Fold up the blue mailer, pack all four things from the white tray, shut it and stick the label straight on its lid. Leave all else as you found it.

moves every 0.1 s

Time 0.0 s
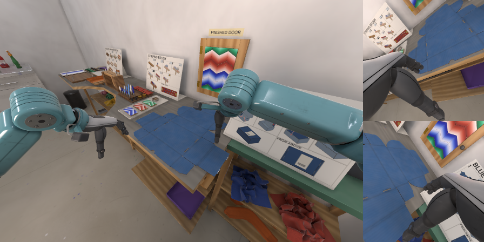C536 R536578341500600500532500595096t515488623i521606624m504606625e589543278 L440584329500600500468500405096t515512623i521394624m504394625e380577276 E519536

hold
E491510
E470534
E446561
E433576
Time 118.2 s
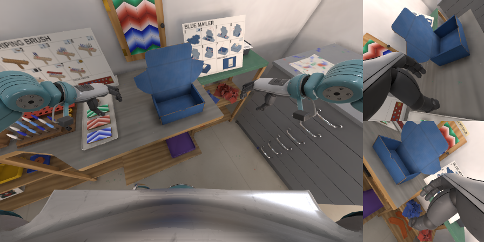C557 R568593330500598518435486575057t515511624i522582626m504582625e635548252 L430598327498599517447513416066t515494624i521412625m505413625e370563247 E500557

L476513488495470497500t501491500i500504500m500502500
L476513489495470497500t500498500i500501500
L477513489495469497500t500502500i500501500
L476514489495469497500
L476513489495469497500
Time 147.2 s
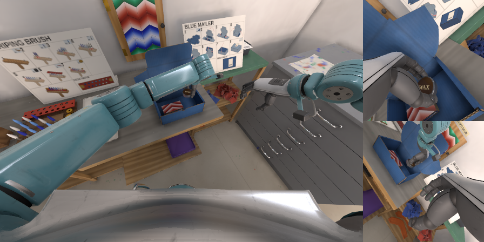C557 R568593330500598518435486575057t515511624i522582626m504582625e635548252 L510614367499600500539501408045t516484624i521426625m504423625e459567302 E500557

L500501501500500499500
hold
L500509500
L500524500e501501499
L501534500e503500499
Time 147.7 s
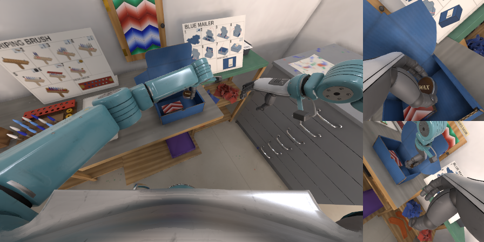C557 R568593330500598518435486575057t515511624i522582626m504582625e635548252 L511619367500600500539500408045t516484624i521426625m504423625e460568302 E500557

L500536500e506501498
L500531500e507503497
L500521500
L500514500
L500512500
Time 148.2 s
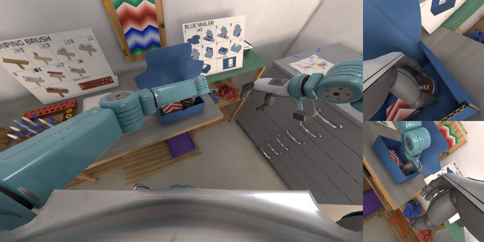C557 R568593330500598518435486575057t515511624i522582626m504582625e635548252 L511633367500600500539500408045t516484624i521426625m504423625e463570300 E500557

L500509500
L500504500
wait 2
Lt500493499i500504499m500503499
Lt500499500i500500501m500500501
Lt500501500i500499500m500499500
Lt500501500i500498500m500498500
Lt500502500i500498500m500498500
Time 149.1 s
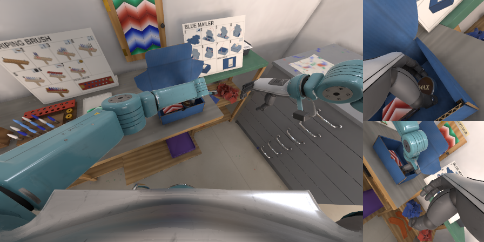C557 R568593330500598518435486575057t515511624i522582626m504582625e635548252 L511635367500600500539500408049t516486624i521425626m504421625e464571299 E500557

Lt500503500i500497500m500497500
Lt500508500i500490500m500492500
Lt500508500i500489500m500490500
Lm500493500
Lt500502500
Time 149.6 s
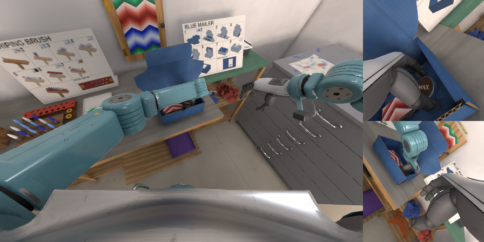C557 R568593330500598518435486575057t515511624i522582626m504582625e635548252 L511636367500600500539500408067t515494624i521413626m504412626e464571299 E500557

hold
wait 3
L500499500
hold
L500495500
L500487500
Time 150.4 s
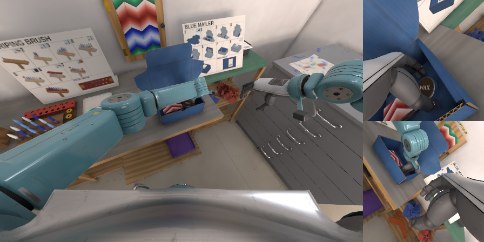C557 R568593330500598518435486575057t515511624i522582626m504582625e635548252 L511635367500600500539500408068t515495624i521412626m504411625e463570300 E500557

L499473498
L498458494
L498448490e480474515
L498444488e482468514
L484456484499502501500e470481510
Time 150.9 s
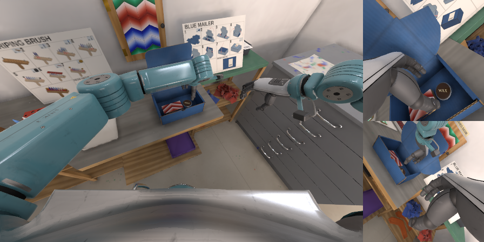C557 R568593330500598518435486575057t515511624i522582626m504582625e635548252 L509609362500600501538501408068t515495624i521412626m504411625e454561305 E500557

L461478478499504500500
L442495473499506500500
L436501471499507500500
L438502471499508501500e428502484
L439501471499508501500e430497478
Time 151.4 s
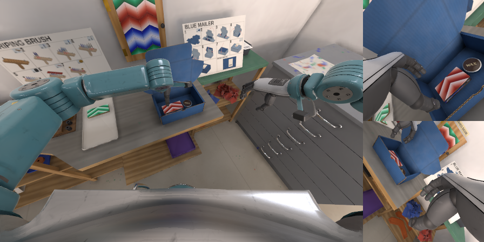C557 R568593330500598518435486575057t515511624i522582626m504582625e635548252 L479606348500600502526502404068t515495624i521412626m504411625e419562303 E500557

L438501471498507500500e432495470
L437502471498507500500e434494462
L437502473499506500500e439491456
L438502477499505501500e444488451
L439501488499502500500e455486451
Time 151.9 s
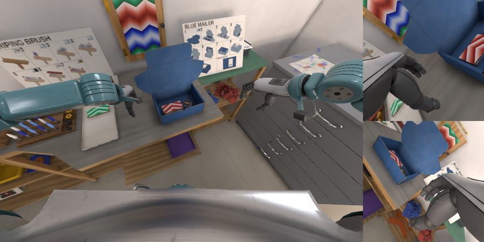C557 R568593330500598518435486575057t515511624i522582626m504582625e635548252 L446607334500600501516501401068t515495624i521412626m504411625e385557281 E500557

L439502502499497500500e467486458
L439503515499493500500e478488468
L439504524500490500500e486492477
L439504529500489500500e491493485
L439503529500489500500
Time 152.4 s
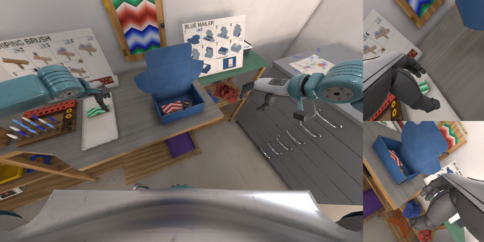C557 R568593330500598518435486575057t515511624i522582626m504582625e635548252 L413608344501600500530499405068t515495624i521412626m504411625e373552265 E500557

L441505527500489501500
L445509523501490501500
L455518516501493500500
L465529507500496500500
L478528502
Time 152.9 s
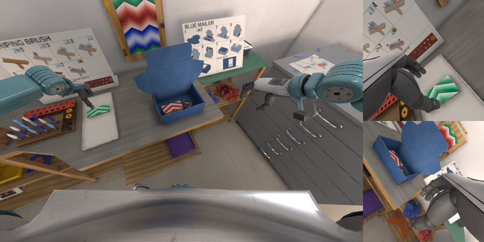C557 R568593330500598518435486575057t515511624i522582626m504582625e635548252 L388618353501600499543499410068t515495624i521412626m504411625e373553264 E500557

L490515500
hold
hold
hold
L501513500
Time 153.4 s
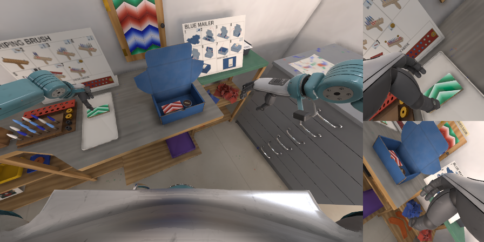C557 R568593330500598518435486575057t515511624i522582626m504582625e635548252 L387620353500600500543500410068t515495624i521412626m504411625e373554263 E500557

L501524499
L501526499
L501522500
L500517500
L500513500e502502503
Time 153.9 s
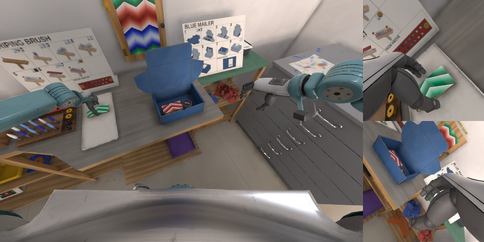C557 R568593330500598518435486575057t515511624i522582626m504582625e635548252 L387631353500600500543500410068t515495624i521412626m504411625e375558265 E500557

L500512500
L500510500
L500506499
L500502500
hold
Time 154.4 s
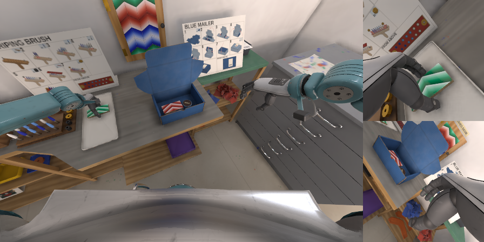C557 R568593330500598518435486575057t515511624i522582626m504582625e635548252 L387635353500600500543500410068t515495624i521412626m504411625e375559266 E500557

L500501500500500500500m500501500
hold
Lt500497500i500502500m500503500
Lt500491500i500507500m500508500
Lt500488500i500511500m500512500
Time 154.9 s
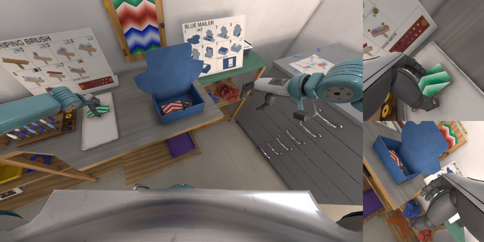C557 R568593330500598518435486575057t515511624i522582626m504582625e635548252 L387635353500600500543500410063t515492624i521415626m504413625e375559266 E500557

Lt500489500i500511500m500512500
Lt500497500i500501500m500501500
Lt500492499i500503499m500500499
Lt501485498i500507499m500501499
Li500509499m500503499
Lt501484498i500512499m500506500
Lm501507500
hold
L500502500m500506499
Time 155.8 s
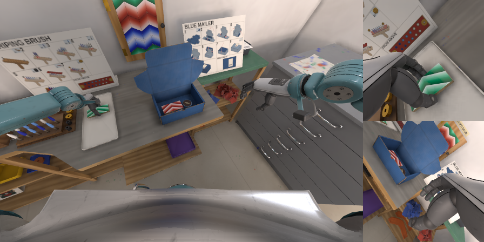C557 R568593330500598518435486575057t515511624i522582626m504582625e635548252 L387635353500600500543500410050t515485624i522420626m504419625e375559266 E500557

hold
hold
L500501500
L500494500
L502484500
L508465500
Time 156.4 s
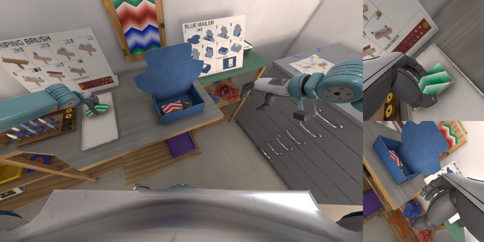C557 R568593330500598518435486575057t515511624i522582626m504582625e635548252 L388631352500600500543500410050t515485624i522420626m504420625e375558265 E500557

L515450499
L524448496500502500500
L532457491500504500500
L542473484499506500500
L551487478499509500500e501496503
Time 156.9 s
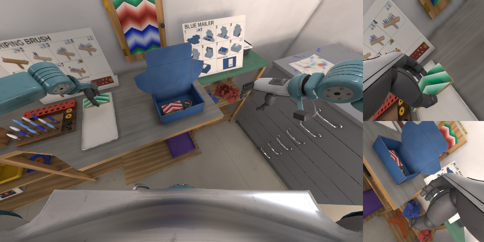C557 R568593330500598518435486575057t515511624i522582626m504582625e635548252 L402610349500600500538500407050t515485624i522420626m504420625e373552263 E500557

L557495475500511500500e503499506
L559498474500511500500e505503510
L559500473499511500500
L559499477499510499500
L559499486499506499500
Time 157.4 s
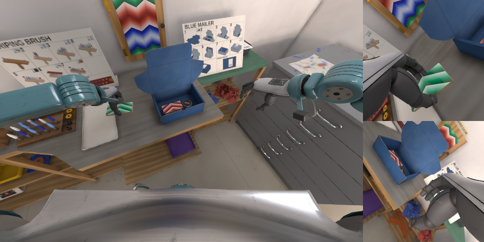C557 R568593330500598518435486575057t515511624i522582626m504582625e635548252 L436608334500600500518500402050t515485624i522420626m504420625e377555270 E500557

L558499497
L558499511500496500500e545513549
L558499522500490500500e556511551
L558499527500488500500e563509546
L557499528500488500500e565507538
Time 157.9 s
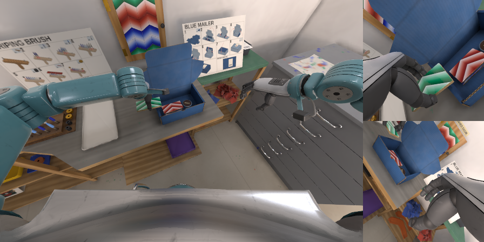C557 R568593330501598518436486575057t515511624i522582626m504582625e635548252 L467608343500600500531500405050t515485624i522420626m504420625e402562294 E500557

L552503528500491500500e561506528
L546508528501493500500e555505519
L539513527e546504512
L531516525
L517511516
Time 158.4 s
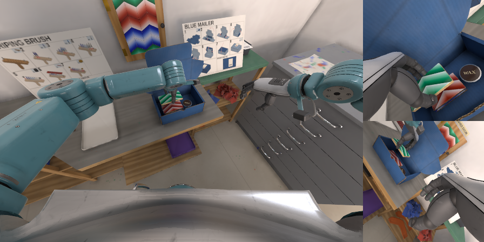C557 R568593330501598518436486575057t515511624i522582626m504582625e635548252 L489613357499600499539500408050t515485624i522420626m504420625e430564305 E500557

L505504506
hold
Lt502484498i499511499
hold
hold
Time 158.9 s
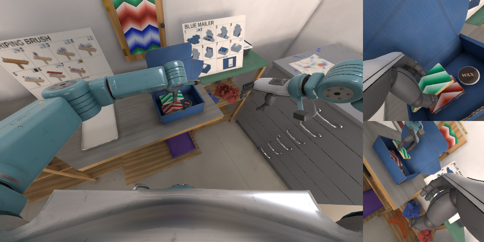C557 R568593330500598518435486575057t515511624i522582626m504582625e635548252 L489614358500600500539500408050t516485624i521420626m504420625e432564305 E500557

L500514500
L499527500
L499530500
L499525500
L500519500
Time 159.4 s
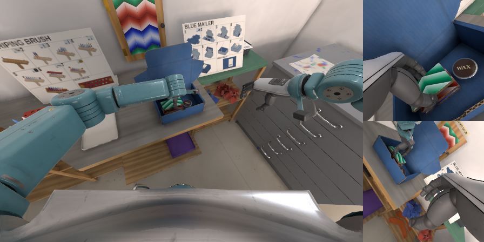C557 R568593330500598518435486575057t515511624i522582626m504582625e635548252 L489626358500600500539500408050t516485624i521420626m504420625e433570303 E500557

L500513500
L500510500
L500509500
L500506500
hold
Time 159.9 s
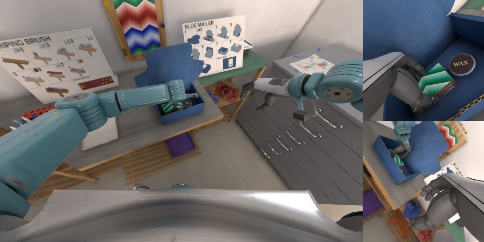C557 R568593330500598518435486575057t515511624i522582626m504582625e635548252 L489631358500600500539500408051t516486624i521420626m504420625e433572302 E500557

hold
Lt500492499i500506499m500503499
Lt500501500i500501500m500501500
Li500499500m500499500
Lt500501500i500498500m500498500
Lt500501500i500497500m500497500
Lt500502500i500497500m500497500
Lt500505500i500496500m500496500
Li500498500m500498500
Lt499503500
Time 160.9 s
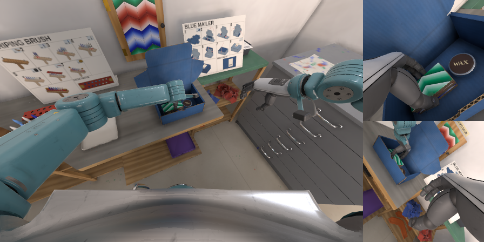C557 R568593330500598518435486575057t515511624i522582626m504582625e635548252 L489631358500600500539500408061t516491625i521415626m504415625e433572302 E500557

hold
hold
hold
L500499500e500496501
Lm501500500
L500495500
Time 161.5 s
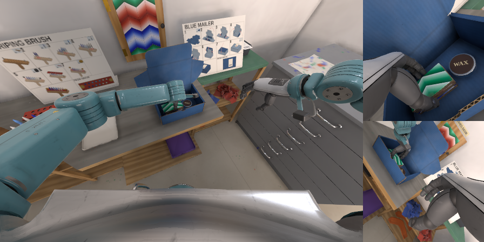C557 R568593330500598518435486575057t515511624i522582626m504582625e635548252 L489631358500600500539500408062t515492625i521415626m504415625e433572302 E500557

L500489500
L499478498
L498466494
L498457490e490481506
L498452488e490478507
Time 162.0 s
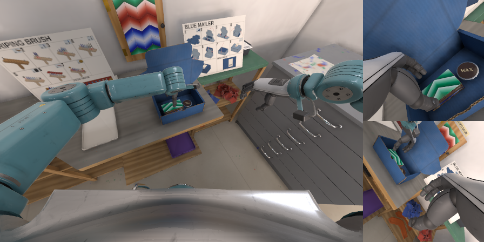C557 R568593330500598518435486575057t515511624i522582626m504582625e635548252 L488617355500600501539501408062t515492625i521415626m504415625e430566304 E500557

L486462485499504500500e476483501
L466480479499511500500e452491490
L450494475499517500500e435495479
L446498473499519500500e431495470
L448498473500519500500e433491463
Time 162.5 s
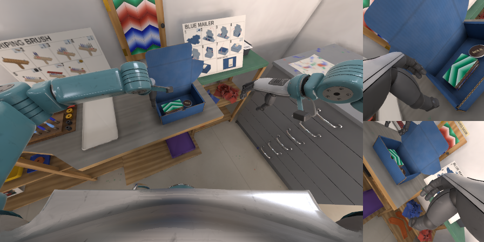C557 R568593330500598518435486575057t515511624i522582626m504582625e635548252 L468605343500600501515501401062t515492625i521415626m504415625e405560297 E500557

L449497474500520501500
L452494477501522502500
L458489481503525502500
L464485485506527502500
L467482488507529502500
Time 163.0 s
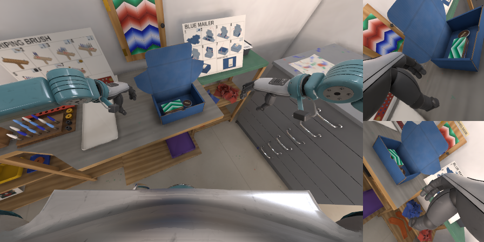C557 R568593330500598518435486575057t515511624i522582626m504582625e635548252 L445600332498600508469507405062t515492625i521415626m504415625e376552270 E500557

L468481490507530503500
L468481490508530503500
L475485493507523502500
L488492497504511501500
L497498500500503500500
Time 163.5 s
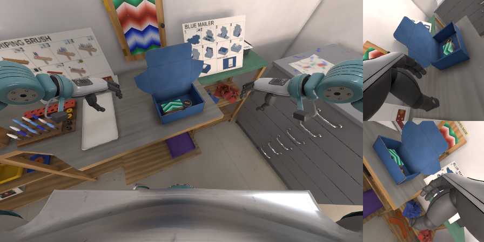C557 R568593330500598518435486575057t515511624i522582626m504582625e635548252 L433592329500598520436515424062t515492625i521415626m504415625e367544250 E500557

hold
hold
hold
R500497500 L501497500
R500490500e499497499 L501490500e501496499
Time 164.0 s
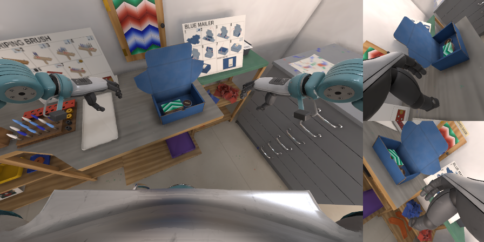C557 R568592330500598518435486575057t515511624i522582626m504582625e635548252 L433591329500598519436515424062t515492625i521415626m504415625e367544250 E500557

R500482499e498493497 L500482500501500500500e501491498
R500478499e497490498 L499479499e502489497
R500480500e497491499 L500481500e502491499
R500487501e497496499 L500487501e502496500
R500496501e498503500 Le502503499
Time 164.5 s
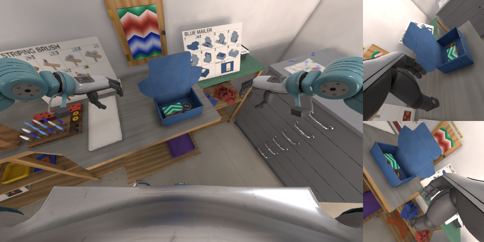C557 R568593333500598518435486575057t515511624i522582626m504582625e633555254 L433593332500598520436515425062t515492625i521415626m504415625e368550252 E500557

Re499504500 L500500500499500500500
hold
hold
L500499500
B500498502
B503491510
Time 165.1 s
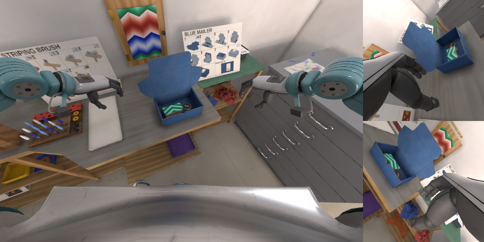C557 R568593333500598518435486575057t515511624i522582626m504582625e633556254 L433593332500598519436515424062t515492625i521415626m504415625e369552252 E500557

B507479523
B511466538
B515456551
B518449559
B520445563
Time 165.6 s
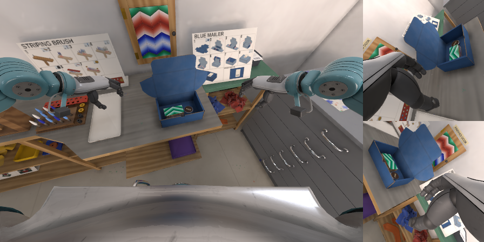C557 R568593333501598518436486575057t515511624i522582626m504582625e635556259 L433592332500598519436515424062t515492625i521415626m504415625e371552250 E500557

B520445562
B518449558
B515457550
B511468538
B507480523
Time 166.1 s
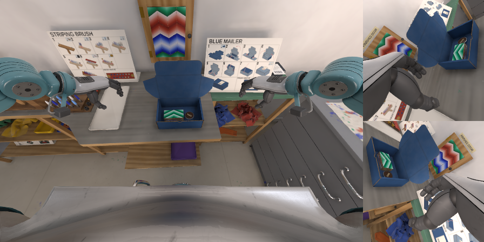C557 R568593333500598518435486575057t515511624i522582626m504582625e632556254 L433592332500598519436514424062t515492625i521415626m504415625e368551252 E500557

hold
hold
hold
hold
hold
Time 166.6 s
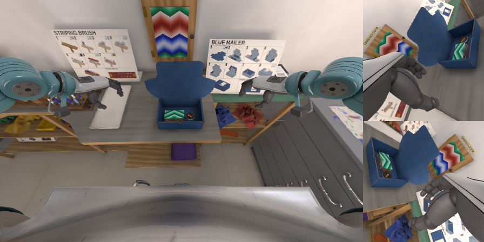C557 R568593333501598518435486575057t515511624i522582626m504582625e633556254 L433593332500598519436515424062t515492625i521415626m504415625e369552252 E500557

hold
hold
R498500501500498499500t500499500m500501500 L501500501500502501500
R493499508501487496500t500498500i500502500m500502500 L507499508501513504500t500497500i500501500m500501500
R486498516503475493500 L513499516503525508500t500493500i500504500m500502500
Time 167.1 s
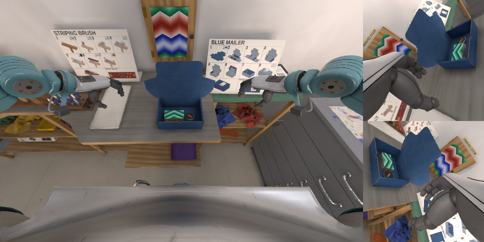C557 R567593334501598518433487573057t515511624i522583626m504582625e632557257 L434593333499598519433514427062t515492625i521415626m504415625e369553255 E500557

R482498521504469491500t500499500m500502500 L515499520504531509500t500498500i500501500m500501500
R481498521504468490500 L515498520503532510500t500501500
R482498520504469490500 L515497519503531510500
R482498519504469490500 L516498519504531510500
R482498520504468490500 L516499520504532510500
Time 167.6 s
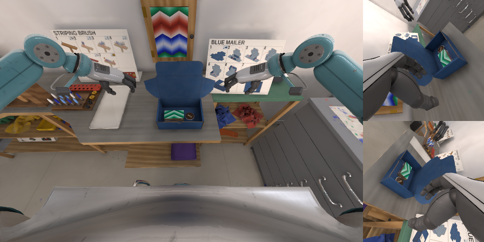C557 R557592345505596528402500519060t515509624i522584626m504584625e620564276 L442591344495596527402501481059t515490625i521416626m504416625e379560273 E500557

R482498520504468490500 L515498520504532510500
R483497520504469490500 L515498519504531510500
R483497520504469490500 L515498519504531511500
R483498520504469491500 L515498519504531511500
R482499520504470491500 L515498519504530510500
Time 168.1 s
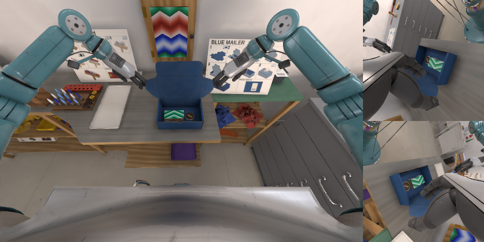C557 R547590356502593537409517461060t515509624i522584626m504584625e603561295 L450590355496593536409482538059t515490625i521416626m504416625e396559292 E500557

R481500518504474492500 L516501518503526508500
R480503516503480493500 L519504517503521507500
R478508514502488496500 L522508515502512504500
R476512512501495498500 L523512513501505502500
R479515511 L521515511
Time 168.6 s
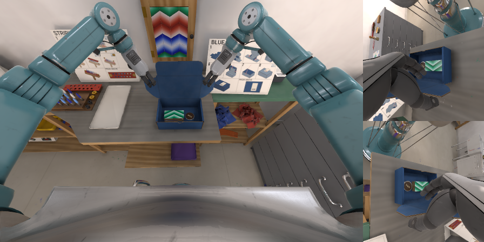C557 R536593365499592540428527436060t515509624i522584626m504584625e585557305 L461594364500592540428472564059t515490625i521416626m504416625e413556303 E500557

R483516509 L516516509
R489518508 L510518508
R493519508 L506519508
R496520507 L504520508
R497519507 L504518507
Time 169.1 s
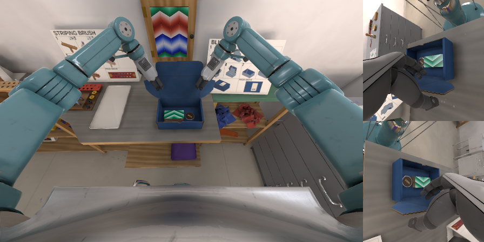C557 R530603369499591540428528436060t515509624i522584626m504584625e577559306 L467603369499591540428471563059t515490625i521416626m504416625e421558305 E500557

R498511504 L502511504
R499503501
R500500500 L500500500
L500500500
R500500500500501501500t500503500i500498500m500497501 L500500500500498499500t500498500i500502500m500503500
